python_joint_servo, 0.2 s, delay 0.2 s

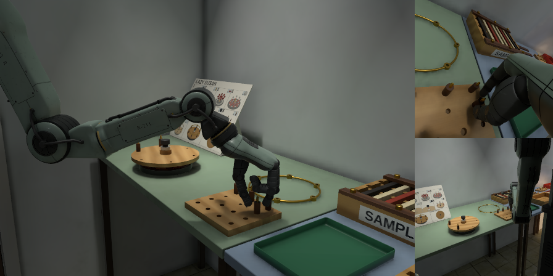R joints 44 17 94 0 -70 0, 545 -418 51, 4 -4 -100, 72 -69 6, 11, tips 20 34 149, 21 75 151, 8 52 89, -13 48 79. Torso joints 610. Base. Camera -20 -947 380, 60 77 -23, 79 -62 1
arm.servo_j([0.760, 0.298, 1.636, -0.006, -1.228, 0.007])
arm.gripper.move(0.011)
arm.move_thumb(0.020, 0.034, 0.149)
arm.move_index(0.021, 0.075, 0.151)
arm.move_middle(0.008, 0.052, 0.089)
arm.move_ring(-0.013, 0.048, 0.079)
torso.move(0.610)
base.move(0.000, 0.000, 0.000)

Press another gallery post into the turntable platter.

arm.servo_j([0.759, 0.294, 1.617, -0.010, -1.205, 0.014])
arm.gripper.move(0.000)
arm.move_thumb(0.020, 0.041, 0.149)
arm.move_index(0.023, 0.064, 0.151)
arm.move_middle(0.007, 0.052, 0.089)
